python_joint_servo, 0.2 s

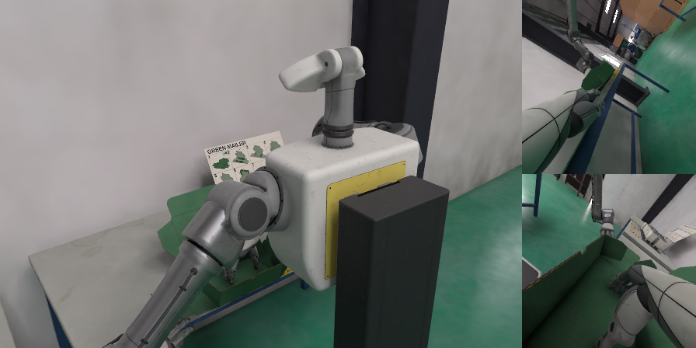R joints 78 33 -123 99 53 -2 15, 509 -4 817, 1 2 -100, -7 100 2, 98, tips 9 -6 134, 25 108 135, 7 108 134, -12 109 131. L joints -11 54 -44 82 -7 38 9, 384 336 731, 52 -32 -79, -22 84 -49, 39, tips 31 -105 101, 29 -155 105, 5 -166 110, -19 -156 105. Torso joints 834. Base. Camera -629 612 1726, 79 -48 -39, -53 -84 -3
right.servo_j([1.359, 0.574, -2.152, 1.733, 0.928, -0.036, 0.256])
right.gripper.move(0.098)
right.move_thumb(0.009, -0.006, 0.134)
right.move_index(0.025, 0.108, 0.135)
right.move_middle(0.007, 0.108, 0.134)
right.move_ring(-0.012, 0.109, 0.131)
left.servo_j([-0.194, 0.943, -0.776, 1.435, -0.129, 0.668, 0.157])
left.gripper.move(0.039)
left.move_thumb(0.031, -0.105, 0.101)
left.move_index(0.029, -0.155, 0.105)
left.move_middle(0.005, -0.166, 0.110)
left.move_ring(-0.019, -0.156, 0.105)
torso.move(0.834)
base.move(0.000, 0.000, 0.000)

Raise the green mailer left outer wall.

right.servo_j([1.363, 0.558, -2.173, 1.718, 0.940, -0.025, 0.257])
right.gripper.move(0.097)
right.move_thumb(0.008, -0.005, 0.134)
right.move_middle(0.007, 0.108, 0.135)
right.move_ring(-0.012, 0.108, 0.131)
left.servo_j([-0.072, 1.040, -0.870, 1.454, -0.157, 0.690, 0.301])
left.move_thumb(0.030, -0.105, 0.101)
left.move_index(0.029, -0.154, 0.105)
left.move_ring(-0.020, -0.156, 0.105)
